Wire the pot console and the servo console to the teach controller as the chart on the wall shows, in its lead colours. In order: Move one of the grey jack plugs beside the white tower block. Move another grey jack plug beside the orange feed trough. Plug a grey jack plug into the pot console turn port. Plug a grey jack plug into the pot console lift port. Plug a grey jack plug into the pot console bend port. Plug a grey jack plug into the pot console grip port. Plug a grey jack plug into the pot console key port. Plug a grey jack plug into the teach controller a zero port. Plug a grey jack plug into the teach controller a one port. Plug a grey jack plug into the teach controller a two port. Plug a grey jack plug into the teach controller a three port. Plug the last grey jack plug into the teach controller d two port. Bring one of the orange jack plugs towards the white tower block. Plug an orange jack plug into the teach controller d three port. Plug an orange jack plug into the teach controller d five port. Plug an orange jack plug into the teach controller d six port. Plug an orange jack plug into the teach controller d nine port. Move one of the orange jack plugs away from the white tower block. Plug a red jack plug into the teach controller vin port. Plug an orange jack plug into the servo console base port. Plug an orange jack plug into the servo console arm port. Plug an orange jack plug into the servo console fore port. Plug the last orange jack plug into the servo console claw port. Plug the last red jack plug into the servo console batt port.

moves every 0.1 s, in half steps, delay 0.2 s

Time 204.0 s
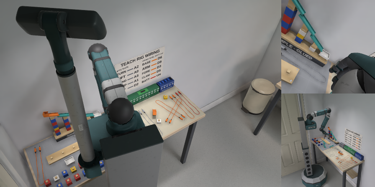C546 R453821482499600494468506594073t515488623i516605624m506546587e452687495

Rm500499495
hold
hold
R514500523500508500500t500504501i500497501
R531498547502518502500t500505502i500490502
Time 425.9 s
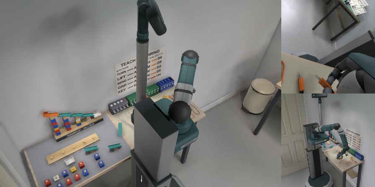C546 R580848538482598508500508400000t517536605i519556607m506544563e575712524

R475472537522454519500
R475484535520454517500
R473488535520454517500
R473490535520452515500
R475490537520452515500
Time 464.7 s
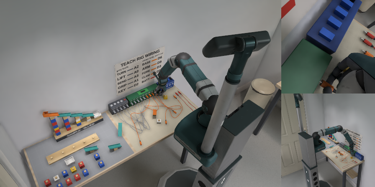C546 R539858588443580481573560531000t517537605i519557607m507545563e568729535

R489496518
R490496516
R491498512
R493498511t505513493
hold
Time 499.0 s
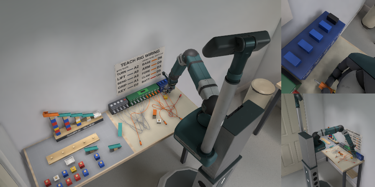C546 R557858593444581486567555550001t518534606i519555608m507546562e580725538

R492494517509504504500
R490496516
R490498516502500500500
R492500515
R494500509
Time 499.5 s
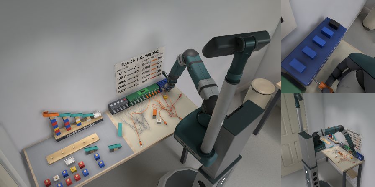C546 R555857597442581492567553552001t518534606i519555608m507546562e579725538

Rt502509496i502491495m500499501
Rt502511495i502490494
Rt502512493i503488492
R499498504t502515492i503486490
R496498509t502516491i503485489
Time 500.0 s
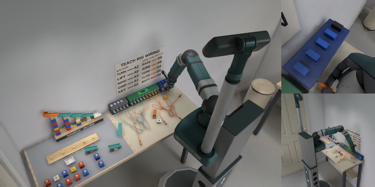C546 R554857598442581492567553552000t519535606i519555608m507545563e579726538

R490498514500502500500
R488498514
R490496516i503484489
R490494514
R491496512
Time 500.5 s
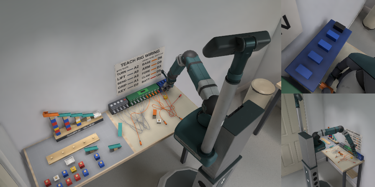C546 R553857600441581492567554551000t517535606i519555608m507545563e578727538

hold
hold
R500498502
R503498497t503512494i503488492
R503498497t501504498i501496498
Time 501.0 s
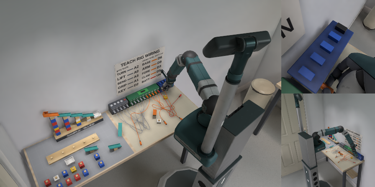C546 R553857600441581492567554551000t517535606i519555609m507545563e578727538

R505496497500500500500t499499500i500501500
R515482496500502500500t499497500i500503500
R529466491500504500500t499495500i499505500
R541448477500502498500t500491501i499511499m500499505
R541438458497494495500t500496500i499508499m500499506
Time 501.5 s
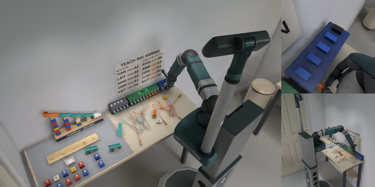C546 R557852599441581494568553550006t517531607i518559609m507545563e580723538

R527434439494470490500m500500506
R512440427491446486500m500500506
R498456430488432483500m499500505
R492472440485428484500m499500504
R489486450485424484500
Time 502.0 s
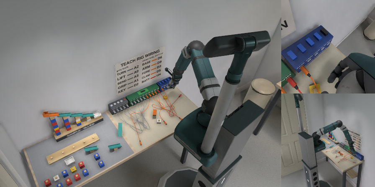C546 R562839583454585473554551567012t517528607i517566608m507544572e583704532

R490494454487424487500
R491500459486426488500
R491502459486426490500
R491504461485426492500
R491504461485426494500
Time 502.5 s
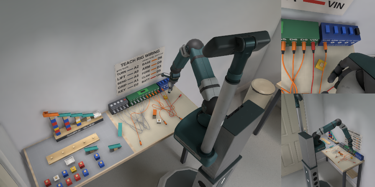C546 R561837569497582443502558582012t517528607i517566608m506544574e579703530

R491504459484426496500
R491504459486426499500
R491504459486426499500
R494504457484426500500
R494504455483426502500
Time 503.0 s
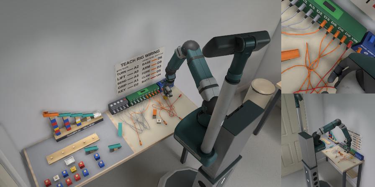C546 R561838560535575444458566562012t517528607i517566608m506544574e573704529

R494504455483426502500
R496502456483428504500
R496502456482428506500
R498502456480428505500
R498502456480428507500
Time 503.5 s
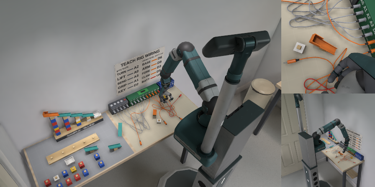C546 R560838549564569467430570512012t517528607i517566608m506544574e567705526

R500502457479428509500
R501502455479428509500
R501502455477430511500
R503502455475430510500
R502500457474430512500
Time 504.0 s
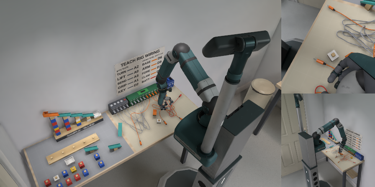C546 R560839538569572499436561453012t517528607i517566608m506544574e560705523

R503500455474430512500
R504500456472432514500
R504500458472432514500
R504502458470432515500
R504506458469434517500
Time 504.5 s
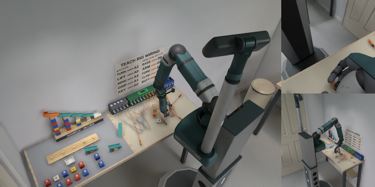C546 R560840526550584522480536409012t517528607i517566608m506544574e555704519

R502516459467434517500
R498530458467436517500
R493548459470444515500
R490562465474452512500
R489570469479458511500
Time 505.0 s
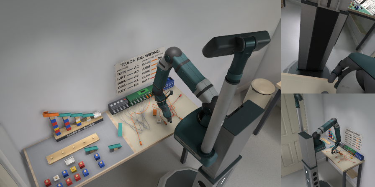C546 R558848515525595517530509405012t517528607i517566608m506544574e548709516

R490570473481464510500
R492564482486474507500
R494554492492484506500
R498538501497494503500
R504524507500502500500
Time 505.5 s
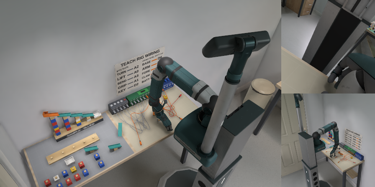C546 R555864510515598509552500415012t517528607i517566608m506544574e540725516

R517510516500510500500
R528502521500516498500
R533500526502520499500
R535500527502522499500
R535500525503522497500
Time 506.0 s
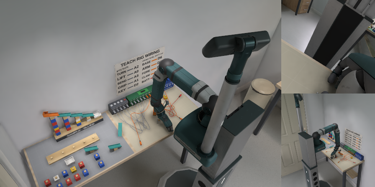C546 R561867515517598508542500409011t517528606i517566608m506544574e546729522

R532498522501520496500
R521486515500512498500
R505472512500506498500t500498500i500501500
R481460518501502496500
R462454530501500496500t500497500i500502500
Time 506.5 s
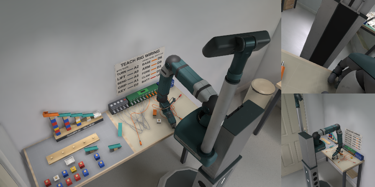C546 R567864519519598506530500405012t517528606i517566608m506544574e554726527

R452458538501498496500
R456466537501500496500
R474482524
R489494510
R500500500500500500500
